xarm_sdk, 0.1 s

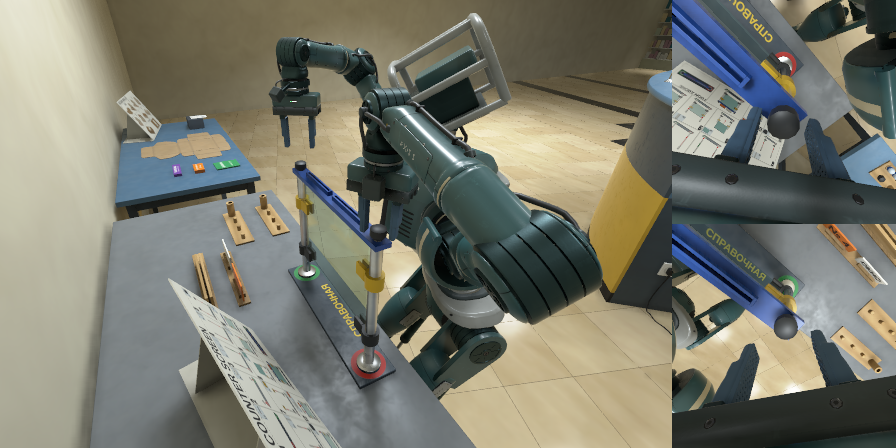R 359 -153 445, -2 1 -100, 96 -27 -2, 56. L 218 200 395, 0 0 -100, -82 57 0, 46. Base. Camera 340 710 721, -7 -85 -52, -100 9 0
right.set_servo_cartesian([358.9, -153.5, 444.6, -178.9, -0.3, 74.2])
right.set_gripper_position(432)
left.set_servo_cartesian([217.6, 199.9, 394.8, 179.8, -0.1, -125.0])
left.set_gripper_position(359)
base.move(0.0, 0.0, 0.0)

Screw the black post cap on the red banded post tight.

right.set_servo_cartesian([358.9, -153.7, 444.5, -178.9, -0.3, 74.2])
left.set_servo_cartesian([217.9, 199.9, 394.9, 179.8, -0.1, -125.0])
left.set_gripper_position(328)
base.move(-0.1, -0.1, 0.0)
